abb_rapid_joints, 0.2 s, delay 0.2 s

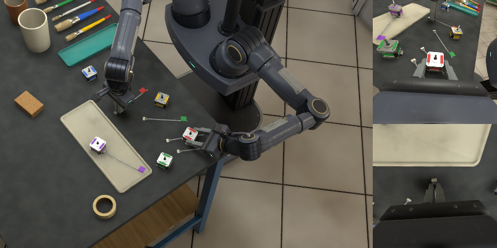R joints -29 74 24 40 141 -84 36, 549 152 878, 0 0 -100, 22 -98 0, 5. L joints 101 80 106 98 136 -78 -62, 390 384 893, 40 -76 -51, -86 -50 7, 42. Torso joints 443. Camera 997 1078 2484, -33 -40 -85, -84 53 7
T_ROB_R: MoveAbsJ [-29.4,74.0,23.8,40.3,141.3,-83.8,36.3], vmax, fine, tool0;
T_ROB_R: g_MoveTo 5.3;
T_ROB_L: MoveAbsJ [101.1,79.8,105.7,98.5,136.2,-77.6,-61.7], vmax, fine, tool0;
T_ROB_L: g_MoveTo 41.6;
Set_torso [443.4];

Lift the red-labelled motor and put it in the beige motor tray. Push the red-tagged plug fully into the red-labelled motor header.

T_ROB_R: MoveAbsJ [-30.4,71.3,23.5,38.1,142.5,-88.0,44.2], vmax, fine, tool0;
T_ROB_R: g_MoveTo 0.0;
T_ROB_L: MoveAbsJ [100.4,75.8,109.3,101.0,139.1,-75.4,-56.1], vmax, fine, tool0;
T_ROB_L: g_MoveTo 31.7;
